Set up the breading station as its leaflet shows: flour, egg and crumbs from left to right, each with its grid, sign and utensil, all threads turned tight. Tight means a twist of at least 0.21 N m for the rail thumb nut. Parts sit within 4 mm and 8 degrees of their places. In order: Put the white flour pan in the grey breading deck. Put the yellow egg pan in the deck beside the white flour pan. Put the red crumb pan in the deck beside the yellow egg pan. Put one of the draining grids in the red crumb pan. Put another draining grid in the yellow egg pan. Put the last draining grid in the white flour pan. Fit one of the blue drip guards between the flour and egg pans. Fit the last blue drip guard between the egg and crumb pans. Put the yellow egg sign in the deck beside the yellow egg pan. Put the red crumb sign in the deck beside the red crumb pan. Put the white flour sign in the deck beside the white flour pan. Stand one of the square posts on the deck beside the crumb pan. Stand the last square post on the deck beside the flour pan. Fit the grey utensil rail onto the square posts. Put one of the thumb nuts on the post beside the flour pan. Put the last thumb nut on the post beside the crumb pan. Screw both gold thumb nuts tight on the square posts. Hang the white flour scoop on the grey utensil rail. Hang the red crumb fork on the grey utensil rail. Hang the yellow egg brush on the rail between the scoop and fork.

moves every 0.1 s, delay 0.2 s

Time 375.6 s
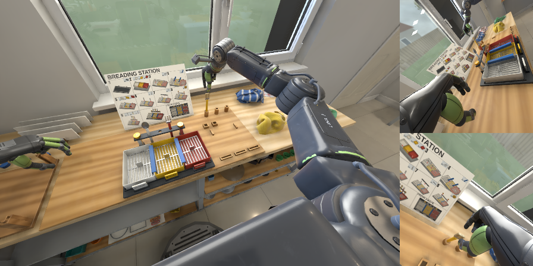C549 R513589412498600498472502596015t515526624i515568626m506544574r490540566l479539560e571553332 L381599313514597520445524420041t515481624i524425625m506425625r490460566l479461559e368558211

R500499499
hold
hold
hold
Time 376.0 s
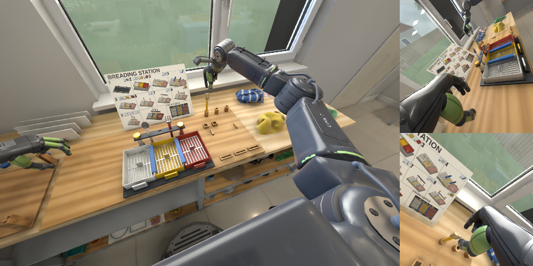C549 R514589413500600499472501596015t515526624i515568626m506544574r490540566l479539560e570553332 L381599313514597520445524420041t515481624i524425625m506425625r490460566l479461559e368558211

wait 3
R501507499t500501500i500498499
R501516499500500501500t501505499i501493498m500500499r500500499l500500499
R501519499t500501500i500498500m500500501r500499500l501500500
R501517499t500504499i500496499m500500499r500500499l500500499
R501514498t500506499i500495499m500500497r500500497l500500497
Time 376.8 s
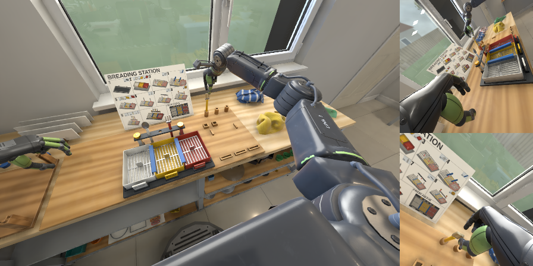C549 R514594413499600498472501596010t515528624i516564624m506544573r490540566l479539559e570555332 L382599313514597520445524420041t515481624i524425625m506425625r490460566l479461559e368558211

R501511498t500500501i500502501m500500501r500500501l500500501
R501506499t500500501i500500501m500500501r500500501l500500501
R501503499t499497501i499504501m500500502r500500502l500500502
Rt500498500
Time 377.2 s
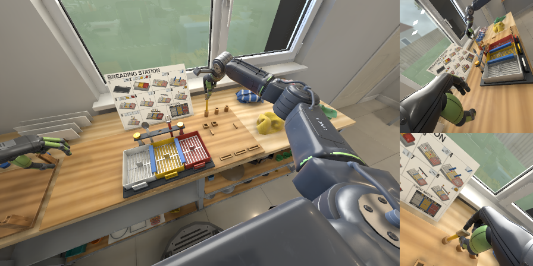C549 R514600413499600499472501596008t515531624i516563625m507543573r490540565l479539559e571558332 L382599313514597520445524420041t515481624i524425625m506425625r490460566l479461559e368558211

hold
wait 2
Rt500505500i500495500
hold
Ri501495500
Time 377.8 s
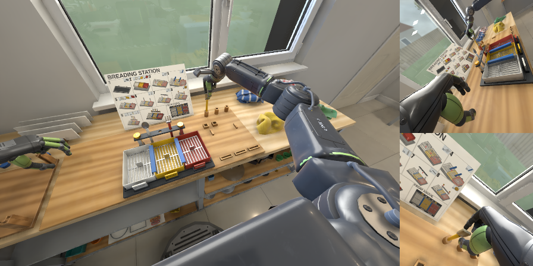C549 R514601413499600499472501596011t515528624i515565625m507543574r490540566l478539560e571559332 L382599313514597520445524420041t515481624i524425625m506425625r490460566l479461559e368558211

Rt500504500i501495500
Ri501495500
Rt500504500i500495500
Rt500504500i500495500
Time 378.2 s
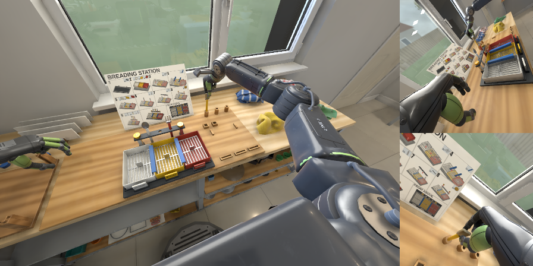C549 R514600413499600499472501596002t515534624i516558626m507543574r490540566l478539560e571559332 L381599313514597520445524420041t515481624i524425625m506425625r490460566l479461559e368558211

Rt500502500i500497500
Rt500503499i501495498r500500499l501500499
Rt501508497i502491496m500500497r500500497l501500497
R501499499t501509497
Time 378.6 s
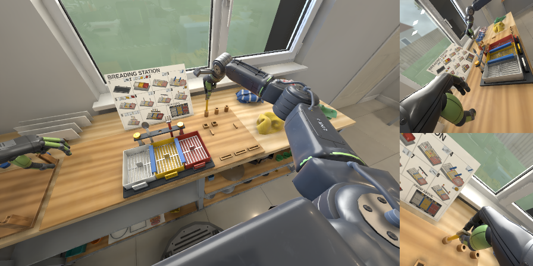C549 R514600413499600499472501596000t515536625i516555626m507543574r490540566l478539560e571559332 L381599313514597520445524420041t515481624i524425625m506425625r490460566l479461559e368558211

R501493499t501510497i501492497m500500497r500500497l501500497
R501486499m500500497r500500497
R501481500m500500497r500500497l500500498
R501478499m500500497r500500497l500500498e498488501
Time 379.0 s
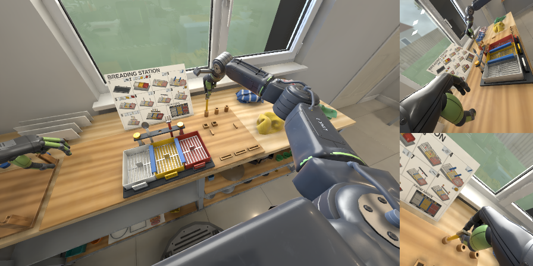C549 R514599413499600499472501596000t515537624i516554625m507543571r490540562l479539556e571558332 L382599313514597520445524420041t515481624i524425625m506425625r490460566l479461559e368558211

R500470499e498484500
R497462499t501508497m500500497r500501497l500501498
R482458500
R466459500501500500500m500500497l500501498
